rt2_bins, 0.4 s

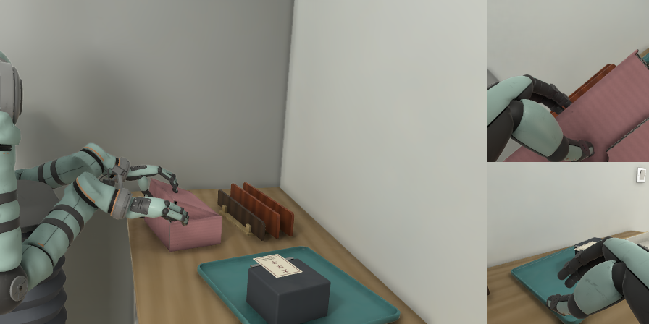R 392 -143 969, 81 18 -55, 37 -90 25, 21, tips 13 23 105, 18 57 106, 4 56 105. L 434 46 957, 52 -18 -83, -84 6 -54, 43, tips 13 -13 105, 18 -68 106, 3 -70 106. Base. Camera -22 -1098 1371, 50 83 -25, 86 -50 5

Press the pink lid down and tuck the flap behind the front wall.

0 163 87 130 68 173 56 187 128 128 128 128 128 128 128 128 128 121 128 112 130 157 129 108 128 131 128 128 126 128 128 126 128 128 128 128
